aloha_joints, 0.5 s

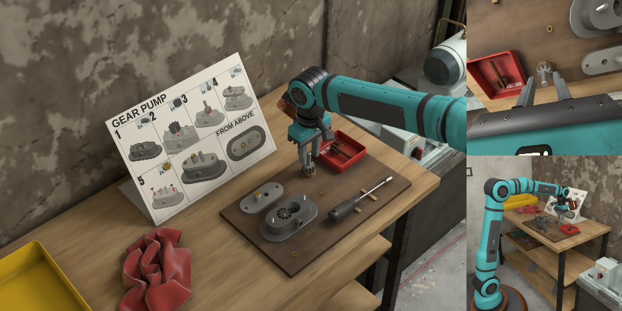R joints 14 10 94 0 76 6, 734 -162 81, 0 0 -100, 33 94 0, 35. Camera 241 895 1190, 42 -60 -69, -85 -52 -7
[0.236, 0.173, 1.644, -0.001, 1.323, 0.105, 0.32]

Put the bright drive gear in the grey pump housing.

[0.235, 0.175, 1.655, -0.002, 1.310, 0.105, 0.32]
